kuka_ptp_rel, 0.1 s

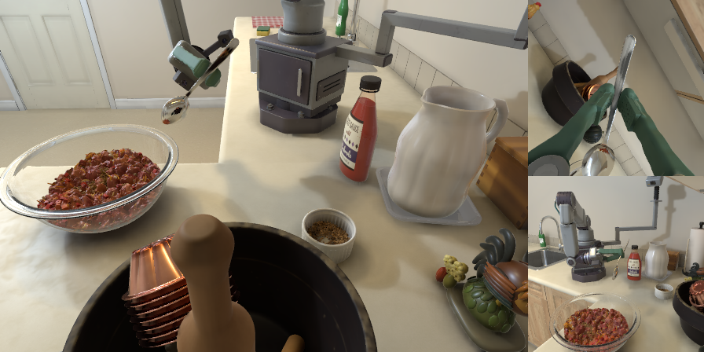R joints 14 64 123 100 102 -52, 407 112 256, 43 88 18, 58 -43 69, 7. Camera 732 530 432, -60 -54 -59, -67 74 1

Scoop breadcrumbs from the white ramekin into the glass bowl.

PTP_REL {A1 -2.86, A2 -0.87, A3 2.56, A4 1.76, A5 -0.43, A6 2.22}
GRIP(0.1)
